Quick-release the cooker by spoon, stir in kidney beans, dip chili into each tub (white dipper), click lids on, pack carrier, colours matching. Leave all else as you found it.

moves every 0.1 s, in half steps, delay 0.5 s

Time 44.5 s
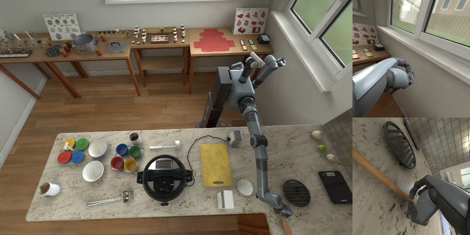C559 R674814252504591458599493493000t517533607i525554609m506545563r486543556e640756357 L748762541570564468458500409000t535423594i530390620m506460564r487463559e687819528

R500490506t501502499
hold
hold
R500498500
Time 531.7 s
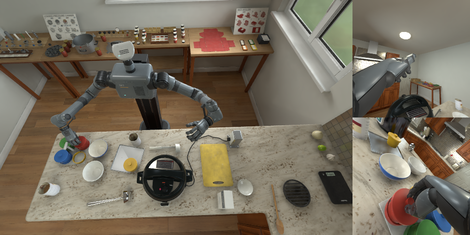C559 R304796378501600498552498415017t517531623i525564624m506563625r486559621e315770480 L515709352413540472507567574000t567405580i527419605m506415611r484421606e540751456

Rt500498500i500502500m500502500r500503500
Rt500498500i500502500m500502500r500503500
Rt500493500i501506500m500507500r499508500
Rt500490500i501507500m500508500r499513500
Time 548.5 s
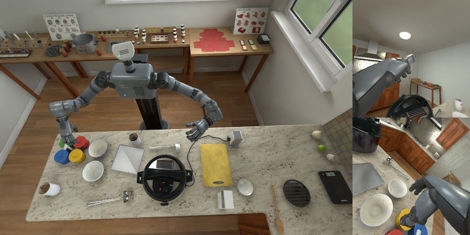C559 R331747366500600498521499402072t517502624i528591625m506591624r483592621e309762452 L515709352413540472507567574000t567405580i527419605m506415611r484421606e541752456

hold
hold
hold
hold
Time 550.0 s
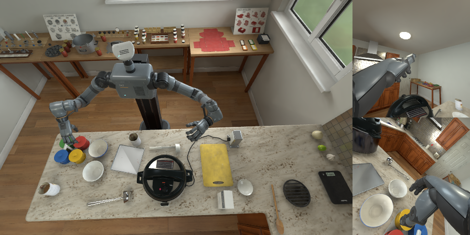C559 R331747366500600498521498402072t517502624i528591625m506591624r483592621e309762452 L515709352413540472507567574000t567405580i527419605m506415611r484421606e541752456

done
